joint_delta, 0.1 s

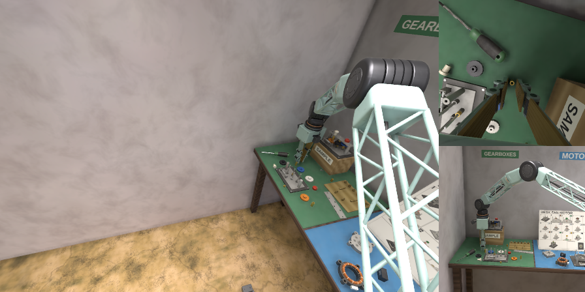R joints -14 62 66 0 52 -38, 991 238 850, -1 0 -100, 78 -62 -1, 22. Torso joints 158. Camera 53 255 1598, 66 41 -63, 53 -85 0

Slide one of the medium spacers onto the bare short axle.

R500500500500501500478
